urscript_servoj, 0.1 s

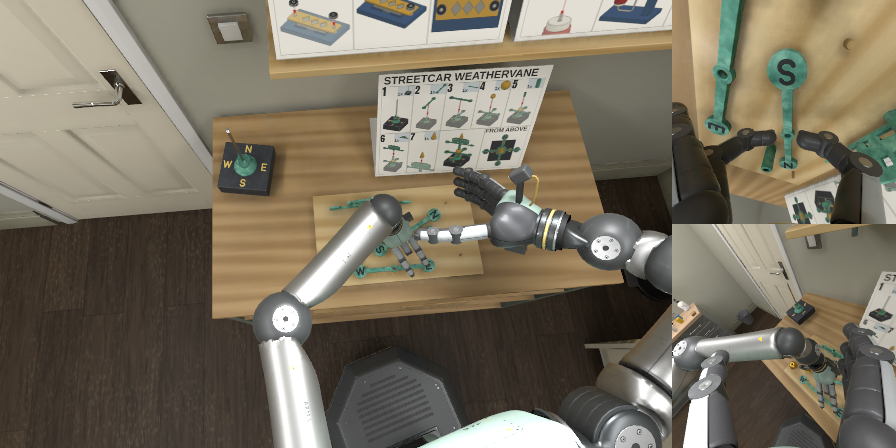R joints 105 67 -53 134 -68 7 -118, 491 -133 1312, 64 60 -47, 49 -80 -35, 126, tips 0 -75 145, 23 74 147, 0 74 147, -23 74 147. L joints 93 -3 -103 67 -64 16 -11, 551 -142 900, -6 -29 -96, 99 9 -9, 20, tips 0 22 128, 23 -102 130, 0 -15 129, -23 -99 133. Torso joints 725. Base. Camera 346 113 1960, 27 -10 -96, -36 -93 -1
servoj([1.8389, 1.1608, -0.9332, 2.3361, -1.1781, 0.1290, -2.0543]) # right
rq_move(0) # right
set_thumb([0.000, -0.075, 0.145]) # right
set_index([0.023, 0.074, 0.147]) # right
set_middle([0.000, 0.074, 0.147]) # right
set_ring([-0.023, 0.074, 0.147]) # right
servoj([1.6183, -0.0484, -1.7983, 1.1668, -1.1118, 0.2825, -0.1850]) # left
rq_move(214) # left
set_thumb([0.000, 0.022, 0.128]) # left
set_index([0.023, -0.102, 0.130]) # left
set_middle([0.000, -0.015, 0.129]) # left
set_ring([-0.023, -0.099, 0.133]) # left
set_torso([0.725])
set_base([0.000, 0.000, 0.0000])

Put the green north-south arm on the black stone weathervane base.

servoj([1.8418, 1.1582, -0.9328, 2.3333, -1.1808, 0.1305, -2.0538]) # right
servoj([1.6094, -0.0407, -1.8099, 1.1926, -1.0798, 0.2531, -0.0936]) # left
rq_move(212) # left
set_index([0.023, -0.103, 0.130]) # left
set_middle([0.000, -0.018, 0.130]) # left
set_ring([-0.023, -0.102, 0.129]) # left
set_torso([0.723])
